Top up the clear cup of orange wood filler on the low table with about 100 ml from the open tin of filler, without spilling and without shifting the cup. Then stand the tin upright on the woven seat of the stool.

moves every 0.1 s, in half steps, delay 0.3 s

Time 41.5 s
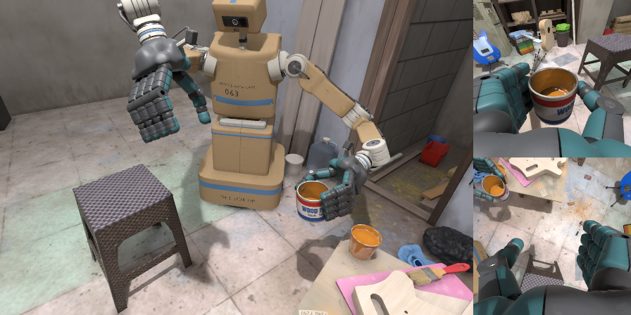C532 R470557389532587463445485418121t500425681i543572684m514572684r486572684l457572684e444542484 L560624404416529454455508589089t500560680i543446684m514446684r486446684l457446684e635605516

L397496530502516505500
L398496527502516505500
L399498529501516508500
L397498530501516506500
L397496528500516504500
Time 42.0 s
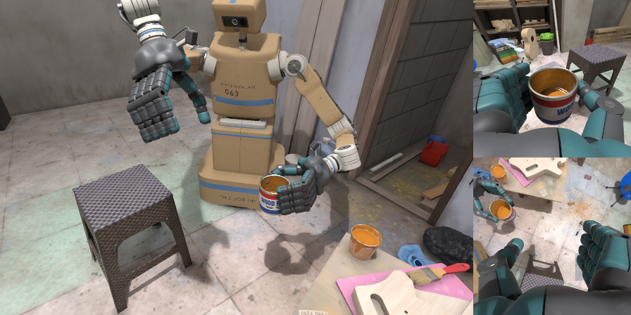C532 R470557389532587463445485418121t500425681i543572684m514572684r486572684l457572684e444542484 L532625412408523467467503594089t500560680i543446684m514446684r486446684l457446684e620619512

L397496528502516504500
L397496530502514504500
L399496529501514502500
L398496527500516500500
L397496528500516500500
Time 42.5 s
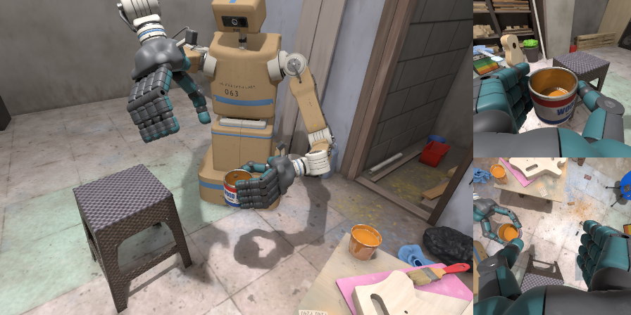C532 R470557389532587463445485418121t500425681i543572684m514572684r486572684l457572684e444542484 L503625419403518481481500598089t500560680i543446684m514446684r486446684l457446684e598630508

L397498528500516500500
L397498528500516500500
L397498528499514498500
L397500530499514498500
L399502529500516500500
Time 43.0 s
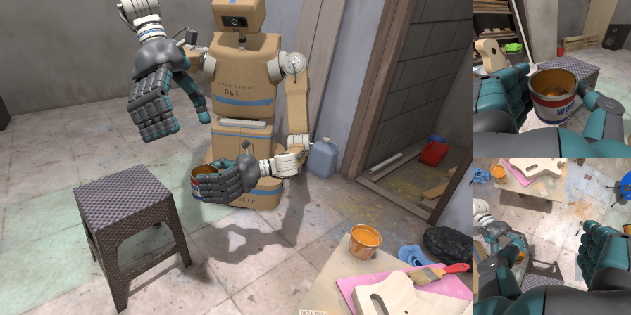C532 R470557389532587463445485418121t500425681i543572684m514572684r486572684l457572684e445542484 L475625427402517496496500600089t500560680i543446684m514446684r486446684l457446684e574634505

L398502527500516500500
L398504527499514498500
L398508527499514498500
L400514527499514498500
L402516526500512500500
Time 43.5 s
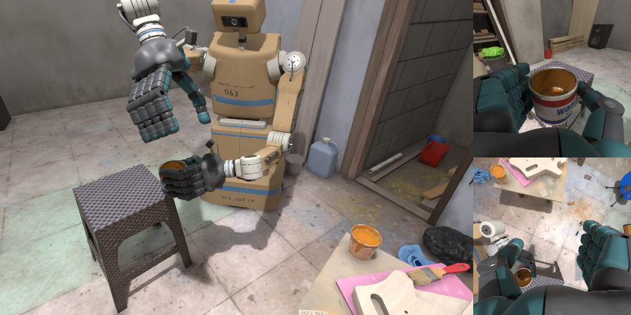C532 R470557389532587463445485418121t500425681i543572684m514572684r486572684l457572684e445542484 L446626435402517511511500599089t500560680i543446684m514446684r486446684l457446684e550630502

L416520524500510500500
L435522520499508498500
L454524514499506498500
L469524509499504498500
L487522506
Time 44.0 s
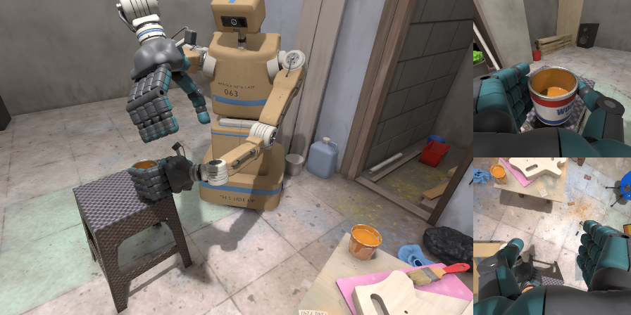C532 R470557389532587463445485418121t500425681i543572684m514572684r486572684l457572684e445542484 L420632443404517523524500597089t500560680i543446684m514446684r486446684l457446684e532618497

L498516505500500500500
L502510504
L503502503
L503498503
L504496505
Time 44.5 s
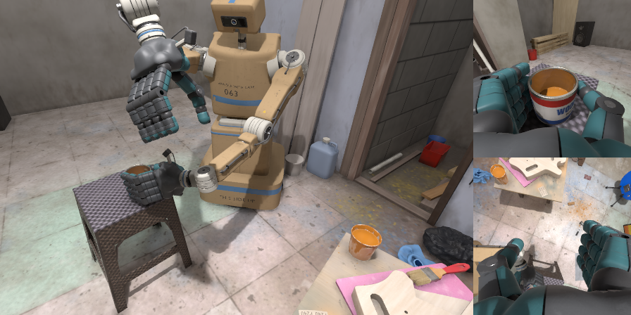C532 R470557389532587463445485418121t500425681i543572684m514572684r486572684l457572684e445542484 L414638445405517527528501596089t500560680i543446684m514446684r486446684l457446684e525610493

hold
hold
hold
hold
hold
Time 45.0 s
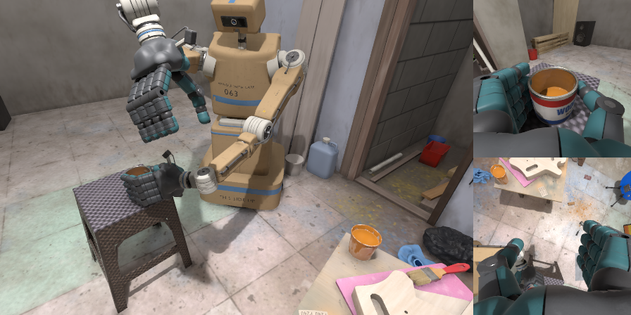C532 R470557389532587463445485418121t500425681i543572684m514572684r486572684l457572684e445542484 L413639444405517527527501596089t500560680i543446684m514446684r486446684l457446684e525609492

hold
hold
Lt500491500i500504500m500504500r500504500l500504500
Lt500498500i500501500m500501500r500501500l500501500
Lt500501500i500499500m500499500r500499500l500499500
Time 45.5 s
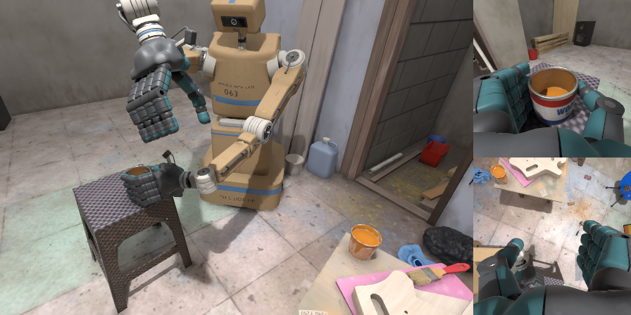C532 R470557389532587463445485418121t500425681i543572684m514572684r486572684l457572684e445542484 L413639444405517527527501596089t500560680i543446684m514446684r486446684l457446684e525609492

Lt500502500i500498500m500498500r500498500l500498500
Lt500502500i500498500m500498500r500498500l500498500
Lt500502500i500497500m500497500r500497500l500497500
Lt500507500i500492500m500491500r500492500l500492500
hold
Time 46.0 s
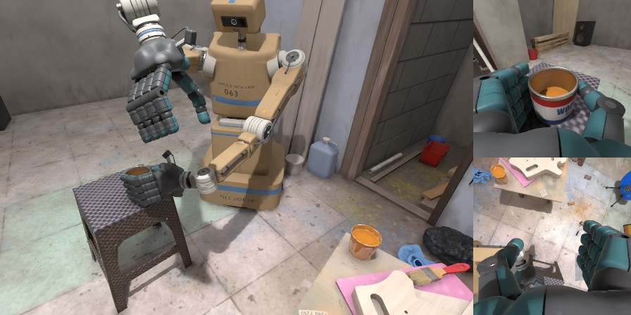C532 R470557389532587463445485418121t500425681i543572684m514572684r486572684l457572684e445542484 L413639444405517527527500596093t500563680i543444684m514444684r486444684l457444684e525609492

Lt500505500m500494500
Lt500501500
L507492506t500503500i500495500m500495500r500495500l500495500
L516490502t500509500i500490500m500490500r500490500l500490500
L530488498t500514500i500485500m500485500r500485500l500485500
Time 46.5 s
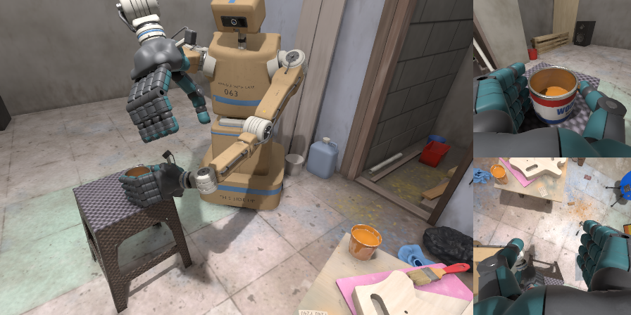C532 R470557389532587463445485418121t500425681i543572684m514572684r486572684l457572684e445542484 L413639444405517527527500596105t500568680i543437684m514437684r486437684l457437684e525609492

L547482492t500518499i500482499m500482499r500482499l500482499
L561474489t500515500i500486499m500486499r500486499l500486499
L572462484t500511499
L574450485t500507500i500496500m500496500r500496500l500496500
L573440483t500503500
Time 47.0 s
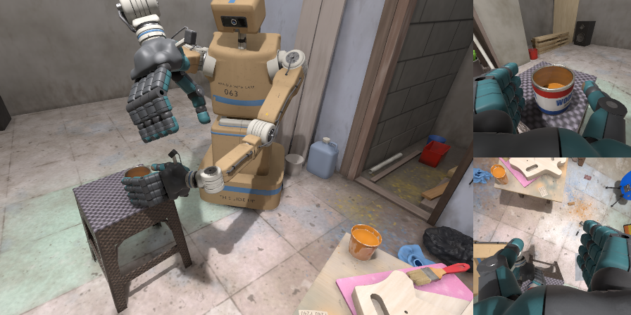C532 R470557389532587463445485418121t500425681i543572684m514572684r486572684l457572684e445542484 L421637442405518526527501596135t500581681i543420684m514420684r486420684l457420684e529613493

L564434487
L552436490
L541446493
L526458495
L517470499
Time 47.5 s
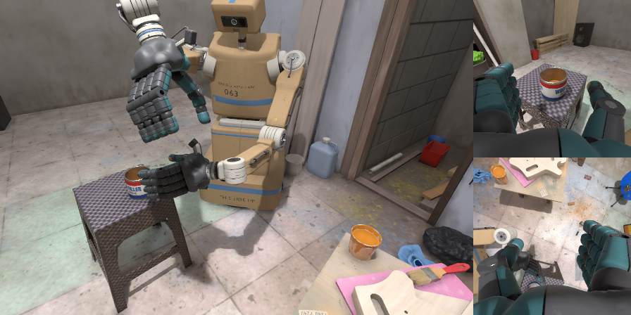C532 R470557389532587463445485418121t500425681i543572684m514572684r486572684l457572684e444542484 L439624437405518526526501596150t500589680i543414684m514414684r486414684l457414684e541620493

L507482501
L503492501500500500500
hold
hold
hold
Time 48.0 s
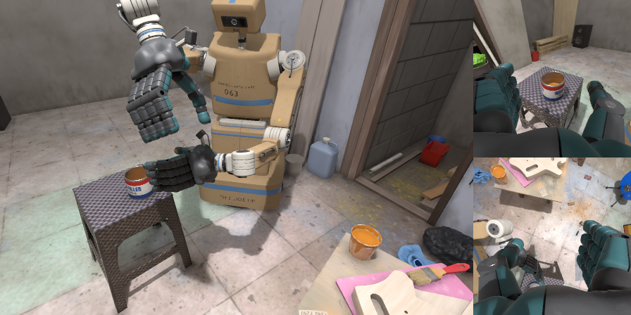C532 R470557389532587463445485418121t500425681i543572684m514572684r486572684l457572684e445542484 L444616436405517526527501596150t500589680i543414684m514414684r486414684l457414684e545619491

hold
hold
L501498502
hold
hold
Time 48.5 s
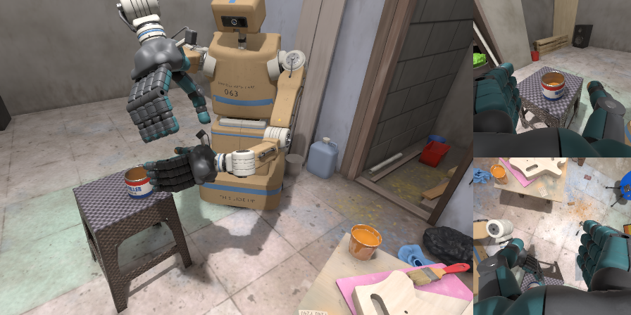C532 R470557389532587463445485418121t500425681i543572684m514572684r486572684l457572684e445542484 L444616435405518526527500596150t500589680i543414684m514414684r486414684l457414684e545619490

hold
hold
hold
hold
hold
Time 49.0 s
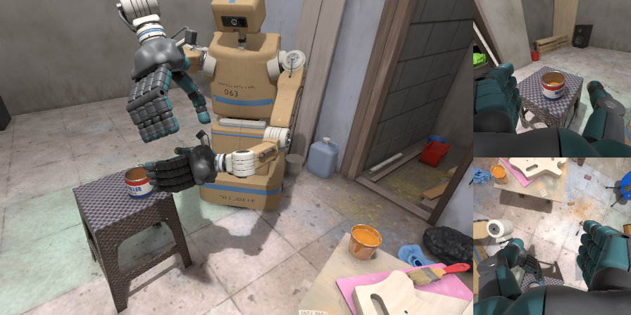C532 R470557389532587463445485418121t500425681i543572684m514572684r486572684l457572684e445542484 L444616435405517526527500596150t500589680i543414684m514414684r486414684l457414684e545619490

hold
hold
hold
hold
hold
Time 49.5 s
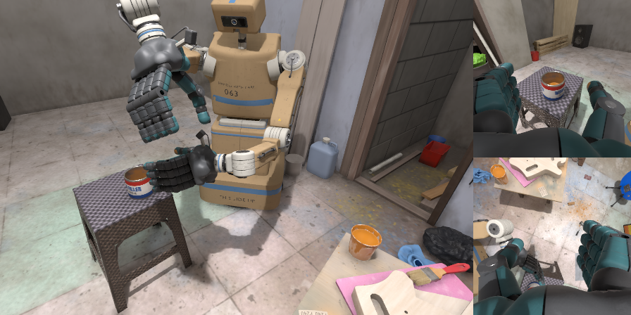C532 R470557389532587463445485418121t500425681i543572684m514572684r486572684l457572684e445542484 L444616435405518526527500596150t500589680i543414684m514414684r486414684l457414684e545619490

hold
hold
hold
hold
hold
